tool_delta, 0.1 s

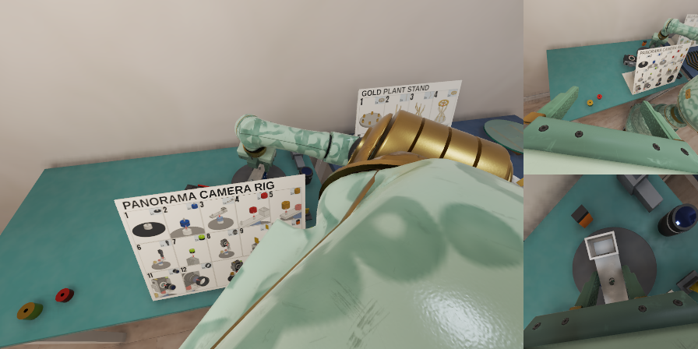R -5 536 478, 10 96 26, 94 0 -35, 40. L -542 208 -70, 23 65 72, 94 2 -33, 110. Base. Head -54 50. Camera 633, 0 77 64, 100 0 0

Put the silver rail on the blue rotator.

R500500501500500500514 L500500500 B500500500
